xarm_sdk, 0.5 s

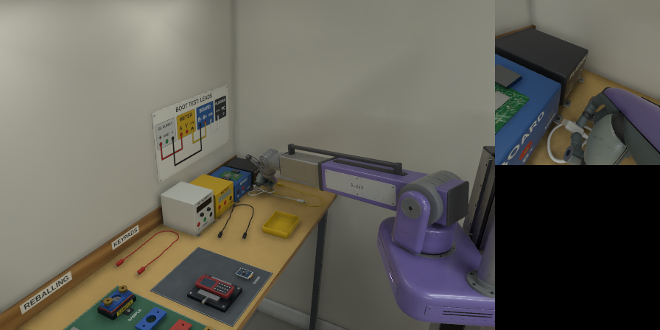R 537 -601 19, 41 0 -91, -36 -92 -16, 0, tips 18 36 103, 19 60 104, 7 32 70, -8 28 64, -17 31 57. Base. Camera 442 953 845, 8 -91 -41, -100 -9 0
arm.set_servo_cartesian([537.5, -601.4, 19.3, -170.2, -22.1, -24.9])
arm.set_gripper_position(0)
arm.move_thumb(18.1, 36.2, 103.4)
arm.move_index(19.2, 59.6, 103.9)
arm.move_middle(7.0, 32.5, 69.6)
arm.move_ring(-7.6, 28.5, 64.3)
arm.move_little(-16.6, 30.8, 56.5)
base.move(0.0, 0.0, 0.0)

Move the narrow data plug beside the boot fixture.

arm.set_servo_cartesian([547.9, -605.1, 20.5, -170.0, -22.0, -27.9])
arm.move_thumb(17.7, 38.8, 101.8)
arm.move_index(19.9, 55.4, 101.9)
arm.move_middle(7.0, 32.7, 69.4)
arm.move_ring(-7.8, 28.5, 63.4)
arm.move_little(-16.1, 30.8, 57.3)
base.move(0.1, -0.2, 0.0)
